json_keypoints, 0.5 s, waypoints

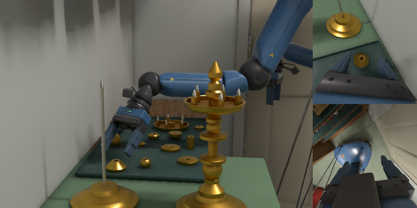R 272 -215 843, 0 0 -100, 0 -100 0, 94. L 481 644 844, 8 70 -71, 99 -11 0, 78. Base. Camera -180 1589 1230, 48 -85 -22, -87 -49 0
{"right": {"points": [271.9, -215.3, 962.7, 271.9, -158.3, 842.8, 271.9, -272.3, 842.7]}, "left": {"points": [471.6, 559.6, 928.6, 529.8, 638.5, 843.9, 432.6, 649.4, 843.8]}, "base": [0.0, 0.0, 0.000]}

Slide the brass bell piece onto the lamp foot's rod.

{"right": {"points": [272.0, -215.3, 962.9, 272.0, -158.3, 842.9, 272.0, -272.3, 842.9]}, "left": {"points": [465.4, 574.4, 929.0, 523.6, 653.3, 844.3, 426.5, 664.3, 844.2]}, "base": [0.1, 0.0, 0.000]}
